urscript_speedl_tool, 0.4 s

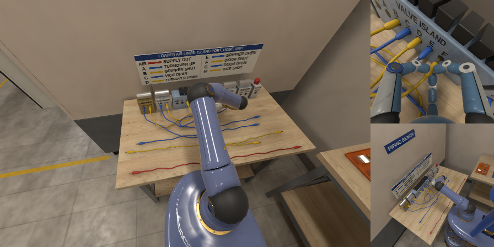R 154 649 684, -51 59 63, 84 16 52, 10, tips 0 -14 132, 9 5 131, -12 8 133. Base. Head -12 52. Camera 709, 0 79 62, 100 0 0

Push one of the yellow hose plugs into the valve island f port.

speedl(in_tool([0.014, 0.008, 0.015, 0.00, 0.00, 0.00]), a=5)
rq_move(255)
set_thumb([0.000, 0.000, 0.000])
set_index([0.000, 0.000, 0.000])
set_middle([0.000, 0.000, 0.000])
set_base([0.000, 0.000, 0.000])
set_head([0.00, 0.00])
